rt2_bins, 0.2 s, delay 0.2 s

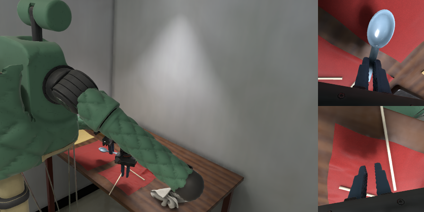R 427 -156 59, 0 0 -100, -50 87 0, 16. L 499 53 82, 14 0 -99, 91 39 13, 9. Base. Camera -443 -1088 957, 71 60 -35, 67 -74 9

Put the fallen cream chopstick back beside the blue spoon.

0 125 138 123 128 128 128 219 134 140 128 131 129 106 241 128 128 128
